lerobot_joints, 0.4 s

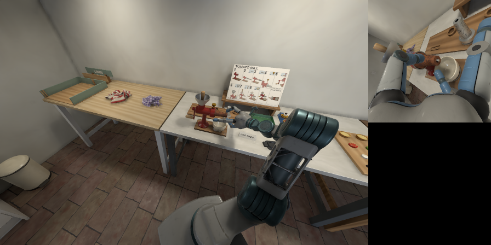R joints 93 -31 24 119 -61 -6 138, 505 -394 168, 94 8 -32, -33 7 -94, 41, tips 0 -30 157, 124 0 139, 0 31 157, -124 0 138. Torso joints 543. Base. Camera 17 130 674, 70 -29 -66, -39 -92 0
{"j1.pos": 93.1, "j2.pos": -31.2, "j3.pos": 24.3, "j4.pos": 118.7, "j5.pos": -61.1, "j6.pos": -5.8, "j7.pos": 138.2, "grip.pos": 26, "thumb_x.pos": 0.0, "thumb_y.pos": -29.9, "thumb_z.pos": 157.1, "index_x.pos": 123.5, "index_y.pos": 0.0, "index_z.pos": 138.6, "middle_x.pos": 0.0, "middle_y.pos": 30.5, "middle_z.pos": 157.5, "ring_x.pos": -123.8, "ring_y.pos": 0.0, "ring_z.pos": 138.1, "t1.pos": 543.5, "forward.pos": 0.0, "left.pos": 0.0, "turn_left.pos": 0.0}

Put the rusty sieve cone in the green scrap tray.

{"j1.pos": 88.8, "j2.pos": -28.3, "j3.pos": 27.4, "j4.pos": 118.9, "j5.pos": -59.6, "j6.pos": -10.1, "j7.pos": 148.2, "grip.pos": 24, "thumb_x.pos": 0.0, "thumb_y.pos": -27.5, "thumb_z.pos": 157.0, "index_x.pos": 123.3, "index_y.pos": 0.0, "index_z.pos": 138.9, "middle_x.pos": 0.0, "middle_y.pos": 27.6, "middle_z.pos": 157.5, "ring_x.pos": -123.8, "ring_y.pos": 0.0, "ring_z.pos": 138.0, "t1.pos": 543.4, "forward.pos": 0.0, "left.pos": 0.0, "turn_left.pos": 0.0}
